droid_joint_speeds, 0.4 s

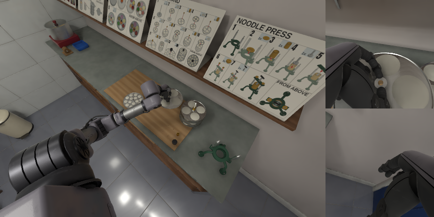R joints 21 3 116 -7 -100 0, 523 -318 283, 0 -13 -99, 99 -11 1, 96, tips 15 -12 123, 26 105 124, 5 106 125, -16 106 122, -40 102 103. L joints 0 38 113 17 -74 77, 508 445 221, 32 -32 -89, -61 -79 7, 8, tips 16 -29 108, 22 -59 110, 5 -45 62, -12 -43 56, -28 -40 51. Torso joints 550. Base. Head 56 57. Camera 199 58 850, 30 46 -84, 83 -55 0

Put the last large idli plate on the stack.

[0.00, 0.00, 0.00, 0.00, 0.00, 0.00, 0.00, 0.000, 0.000, 0.000, 0.000, 0.000, 0.000, 0.000, 0.000, 0.000, 0.000, 0.000, 0.000, 0.000, 0.000, 0.000, 0.23, -0.21, 0.04, 0.03, -0.20, -0.34, 1.00, 0.000, 0.000, 0.000, 0.000, 0.000, 0.000, 0.000, 0.000, 0.000, 0.000, 0.000, 0.000, 0.000, 0.000, 0.000, 0.000, 0.000, 0.000, 0.000, 0.00, 0.00]
